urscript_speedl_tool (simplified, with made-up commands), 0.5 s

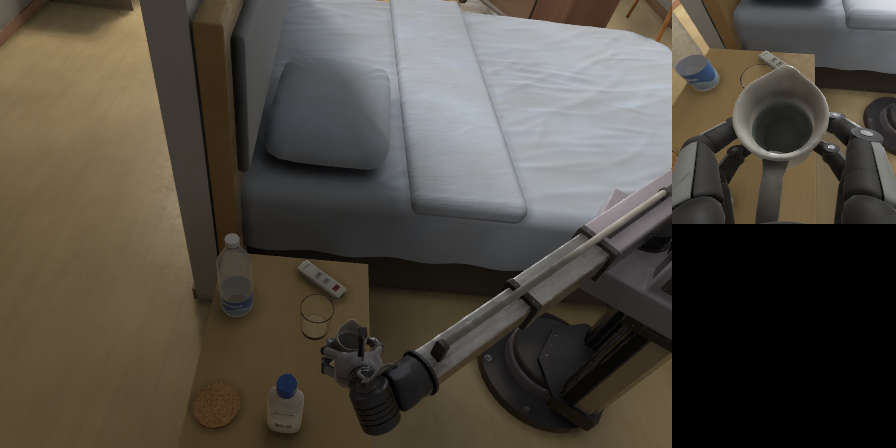R 125 934 495, -8 67 74, 99 0 11, 58, tips 19 -38 146, 18 36 146, -18 37 146, -18 -40 146. Camera 1647, 8 74 67, 99 -10 0

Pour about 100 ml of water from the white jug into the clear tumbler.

speedl(in_tool([0.033, 0.000, -0.032, 0.00, -0.04, 0.00]), a=5)
rq_move(168)
set_thumb([0.000, 0.000, 0.000])
set_index([0.000, 0.000, 0.000])
set_middle([0.000, 0.000, 0.000])
set_ring([0.000, 0.000, 0.000])
